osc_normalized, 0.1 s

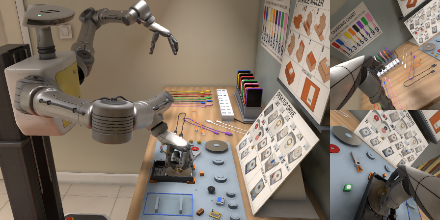R 557 -170 35, 2 -18 -98, 98 -20 6, 13, tips 16 30 122, 18 69 124, 7 48 68, -11 47 61. L 452 419 335, 0 0 -100, -100 0 0, 104, tips 9 10 133, 25 -112 135, 6 -113 135, -11 -113 131. Base. Camera 605 -1133 662, -9 92 -38, 100 9 -2

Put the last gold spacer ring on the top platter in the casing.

[-0.001, -0.007, -0.011, 0.000, 0.000, 0.000, 1.00, 0.000, 0.000, 0.000, -0.001, -0.006, 0.001, 0.000, 0.000, 0.000, 0.000, 0.000, 0.000, 0.000, 0.000, 0.000, 0.000, 0.000, 0.000, -1.00, 0.000, 0.000, 0.000, 0.000, 0.000, 0.000, 0.000, 0.000, 0.000, 0.000, 0.000, 0.000, 0.000, 0.000, 0.000]
